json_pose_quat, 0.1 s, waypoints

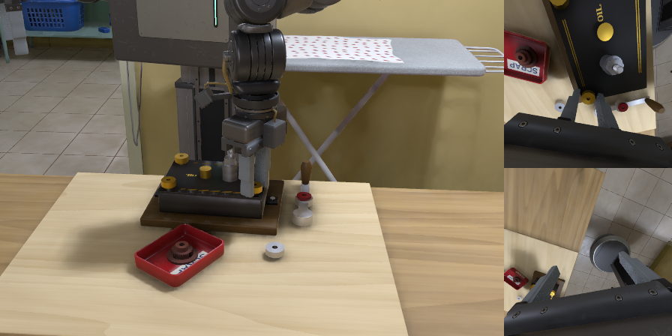R 457 -192 1138, 1 1 -100, -73 -68 -1, 110. L 551 269 962, 0 0 -100, -94 35 0, 30. Base. Camera 1326 458 1390, -87 -22 -45, -25 97 1
{"right": {"position": [0.457, -0.192, 1.138], "rotation": [0.004, -0.918, 0.398, -0.002], "gripper": 0.110}, "left": {"position": [0.551, 0.269, 0.962], "rotation": [0.001, -0.570, 0.821, -0.002], "gripper": 0.030}, "base": [0.000, 0.000, 0.000]}

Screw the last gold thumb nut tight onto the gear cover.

{"right": {"position": [0.457, -0.193, 1.137], "rotation": [0.002, -0.919, 0.395, -0.001]}, "left": {"position": [0.551, 0.269, 0.961], "rotation": [0.002, -0.822, 0.569, -0.001]}}
